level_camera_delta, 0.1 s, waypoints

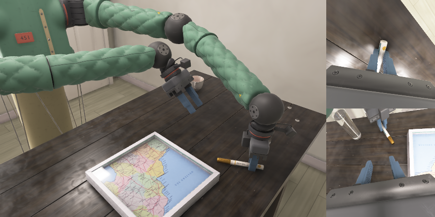R 106 451 734, 59 72 -37, -53 0 -85, 42. L 279 581 593, 0 100 0, -26 0 -97, 14. Camera 1494, 0 53 85, 100 0 0

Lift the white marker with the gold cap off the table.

R500501500501500502501 L500497500500500500487
